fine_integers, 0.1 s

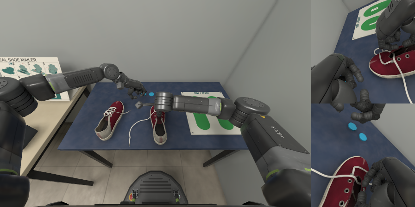R 463 -19 100, -5 -5 -100, 100 6 -5, 2, tips 18 34 105, 19 58 107, 6 43 72, -10 40 64, -21 39 58. L 535 102 152, -8 -4 -100, -47 88 0, 6, tips 17 -32 106, 18 -62 108, 6 -43 74, -10 -40 66, -22 -39 59. Base. Head 0 46. Camera 101 1 602, 66 0 -76, 0 -100 0
46259,-1941,10028,-21526,-22836,1110,213,1781,3367,10526,1886,5849,10681,604,4310,7183,-1008,4008,6402,-2107,3895,5772,53549,10239,15171,7397,-29617,337,581,1718,-3191,10608,1785,-6213,10757,628,-4330,7425,-988,-3973,6560,-2151,-3900,5931,0,0,0,-6,8000

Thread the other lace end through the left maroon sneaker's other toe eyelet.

46205,-1963,9724,-21525,-22836,1111,396,1765,3325,10583,1751,6103,10803,597,4310,7356,-1012,4012,6570,-2082,3892,5934,53544,10230,15175,7398,-29618,330,606,1722,-3233,10689,1805,-6206,10786,621,-4350,7464,-996,-3986,6541,-2109,-3921,5908,-2,4,-3,-7,7996
